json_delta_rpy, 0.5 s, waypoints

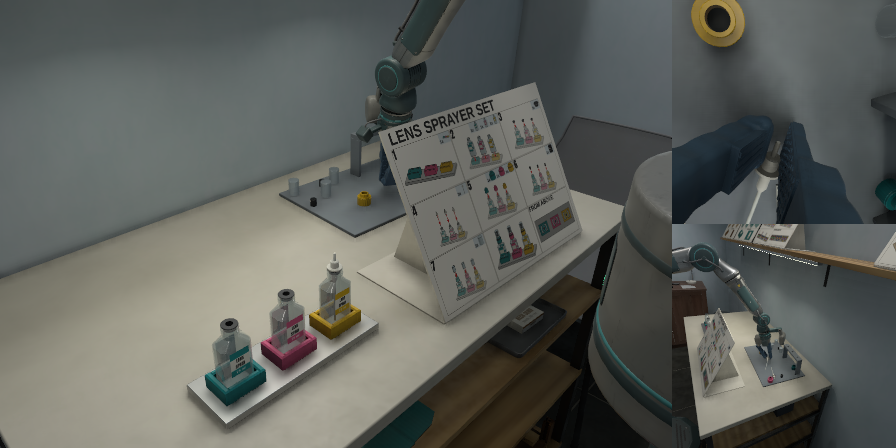R 706 -169 38, 19 -13 -97, 81 -55 23, 10. Base. Camera 2 714 532, 61 -63 -48, -72 -70 -1

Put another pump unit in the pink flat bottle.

{"arm": {"position": {"x": -54.2, "y": 115.0, "z": 57.9}, "rotation": {"roll": 15.4, "pitch": 15.4, "yaw": 22.6}, "grip": 0.07}, "base": {"forward": 1.0, "left": 0.0, "turn_left": 0.0}}
